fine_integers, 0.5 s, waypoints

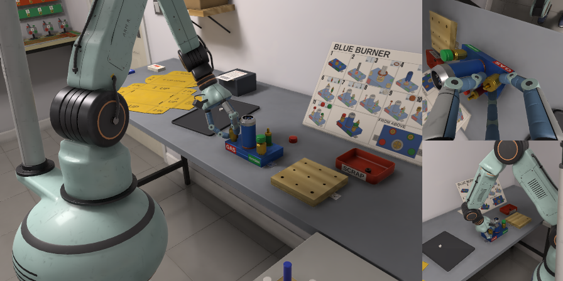R 380 -44 920, -3 -55 -84, 32 79 -53, 25, tips 0 -21 147, 16 12 146, -17 9 146. Base. Camera -367 -664 1404, 64 61 -46, 65 -75 -9
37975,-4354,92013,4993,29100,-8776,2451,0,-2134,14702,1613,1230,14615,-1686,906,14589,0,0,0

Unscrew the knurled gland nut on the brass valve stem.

37993,-4447,92010,-12289,30364,-8816,1003,0,-1328,14388,981,507,14375,-941,534,14286,-28,15,0
